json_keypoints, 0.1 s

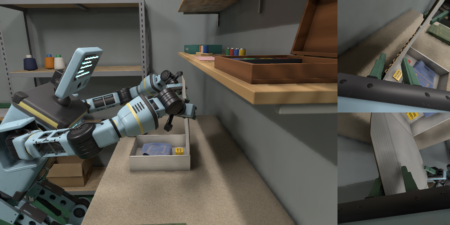R 747 -150 262, 41 76 -50, -88 48 1, 35. L 748 134 266, 40 -77 -50, -89 -46 0, 36. Base. Camera 649 -1148 561, 1 96 -27, 100 -2 -1
{"right": {"points": [698.5, -241.3, 322.8, 771.3, -162.8, 262.1, 723.1, -136.8, 262.6]}, "left": {"points": [700.3, 226.1, 326.1, 723.1, 121.1, 265.8, 772.9, 146.9, 265.7]}, "base": [0.0, 0.0, 0.000]}

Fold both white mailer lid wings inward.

{"right": {"points": [687.6, -237.3, 323.8, 763.6, -162.8, 263.1, 721.6, -136.1, 263.6]}, "left": {"points": [690.4, 221.2, 327.1, 722.6, 119.3, 266.8, 766.2, 146.0, 266.7]}, "base": [0.0, 0.1, 0.000]}
